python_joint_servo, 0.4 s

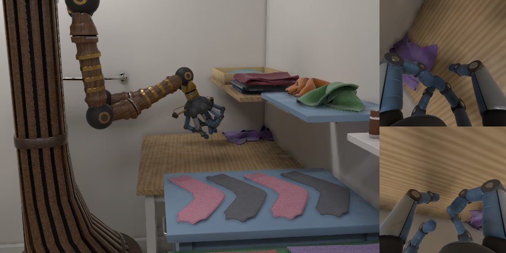R joints 10 0 -26 115 -8 -94 -36, 606 -125 857, 37 -3 -93, 60 77 22, 33, tips 0 -25 177, 34 0 132, 0 28 179, -34 0 133. L joints -58 8 51 101 -3 -73 77, 714 115 829, 54 -10 -84, -29 -95 -7, 49, tips 0 34 179, 35 0 132, 0 -35 179, 20 0 144. Torso joints 455. Camera 46 -1943 1282, 25 95 -20, 97 -26 -1
right.servo_j([0.166, 0.004, -0.455, 1.999, -0.135, -1.637, -0.623])
right.gripper.move(0.033)
right.move_thumb(0.000, -0.025, 0.177)
right.move_index(0.034, 0.000, 0.132)
right.move_middle(0.000, 0.028, 0.179)
right.move_ring(-0.034, 0.000, 0.133)
left.servo_j([-1.015, 0.137, 0.898, 1.767, -0.059, -1.273, 1.345])
left.gripper.move(0.049)
left.move_thumb(0.000, 0.034, 0.179)
left.move_index(0.035, 0.000, 0.132)
left.move_middle(0.000, -0.035, 0.179)
left.move_ring(0.020, 0.000, 0.144)
torso.move(0.455)

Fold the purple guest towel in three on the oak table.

left.servo_j([-1.000, 0.161, 0.899, 1.737, -0.064, -1.252, 1.336])
left.gripper.move(0.050)
left.move_thumb(0.000, 0.034, 0.178)
left.move_index(0.034, 0.000, 0.132)
left.move_ring(0.021, 0.000, 0.143)
